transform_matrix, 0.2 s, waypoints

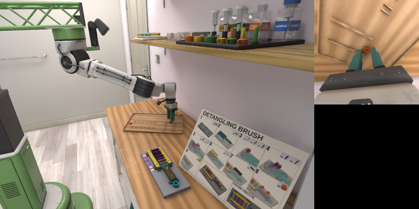R 865 34 43, 0 0 -100, -14 99 0, 30. Base. Camera 412 -997 620, 30 87 -38, 94 -34 -4
matrix: -0.990 -0.142 0.000 0.865 -0.142 0.990 0.003 0.034 -0.001 0.002 -1.000 0.043; gripper: 0.030
base: 0.000 0.000 0.000

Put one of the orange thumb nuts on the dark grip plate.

matrix: -0.974 -0.228 0.000 0.866 -0.228 0.974 0.003 0.035 0.000 0.003 -1.000 0.043
base: -0.001 -0.001 0.000
